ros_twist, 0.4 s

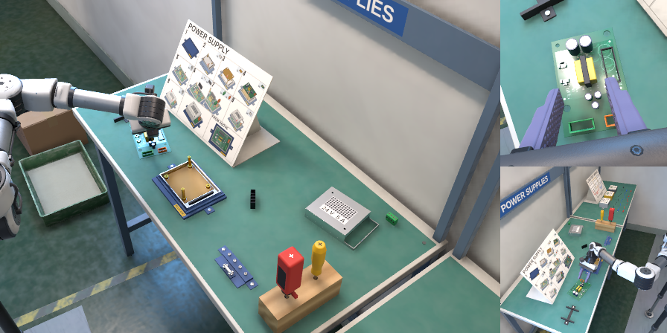R 694 322 79, 9 62 -78, 99 -15 -1, 44. Base. Camera 374 -879 1094, 35 62 -70, 87 -49 0

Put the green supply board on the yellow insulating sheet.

twist: {linear: {x: 0.011, y: 0.056, z: -0.076}, angular: {x: 0.00, y: 0.00, z: 0.00}}
gripper: {position: 0.044}
cmd_vel: {linear: {x: 0.000, y: 0.000}, angular: {z: 0.000}}
